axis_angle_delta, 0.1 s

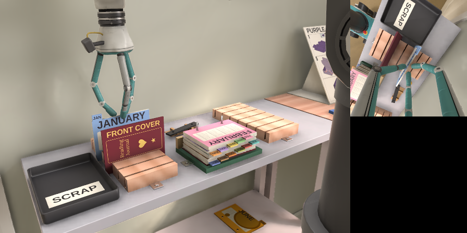R 578 18 897, -1 0 -100, 100 1 -1, 18, tips 0 -15 200, 14 8 200, -13 8 199. Base. Camera -93 255 1144, 81 -47 -35, -51 -86 -2

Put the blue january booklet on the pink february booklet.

position: 0.0 -0.1 -1.4; rotation: -0.10 -0.98 0.15 0.2; gripper: 0.9; thumb: 0.0 0.6 0.0; index: -0.4 -0.2 0.0; middle: 0.3 -0.1 0.0
